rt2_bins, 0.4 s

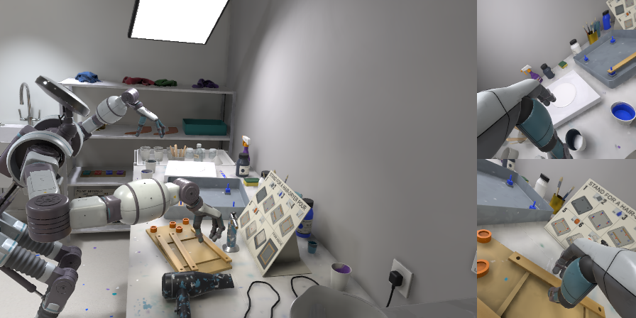R 732 -477 847, 1 -1 -100, 95 31 0, 31, tips 21 32 153, 29 84 154, 6 84 154. L 564 463 1046, 0 1 -100, -99 17 0, 119, tips 21 14 152, 30 -130 154, 6 -130 154. Base. Camera 422 -1787 1560, 29 92 -27, 96 -28 8

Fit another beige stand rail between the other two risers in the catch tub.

0 128 128 120 128 128 128 188 128 128 128 128 128 128 128 127 128 128 128 128 128 128 128 0 128 128 128 128 128 128 128 128 128 128 128 128
